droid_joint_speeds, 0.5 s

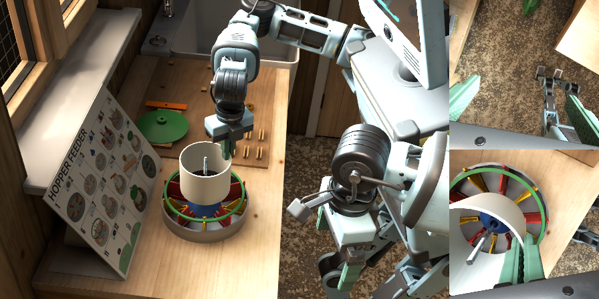R joints 121 31 -98 107 99 -85 -35, 450 -108 182, 0 0 -100, -94 -34 0, 3. L joints 16 126 25 110 131 -94 31, 359 375 398, 0 0 -100, 0 -100 0, 110. Torso joints 460. Base. Camera 633 862 1082, -13 -73 -67, -99 15 4

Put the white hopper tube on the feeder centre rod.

[0.01, 0.01, -0.04, 0.02, -0.01, 0.06, 0.00, 1.00, 0.01, 0.00, 0.00, 0.00, 0.00, -0.01, 0.00, 0.00, -0.002, 0.000, 0.000, 0.000]
